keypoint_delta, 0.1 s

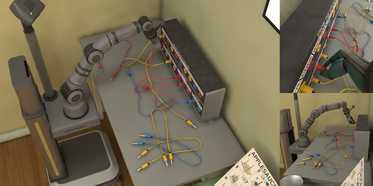R 94 1414 1534, 32 67 66, 18 64 -74, 3, tips 12 27 104, 13 48 106, 5 38 54. Base. Camera 1580, -2 77 64, 100 2 0

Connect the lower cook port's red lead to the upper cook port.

R516500506500504497499498504t502515495i503483493m500500499
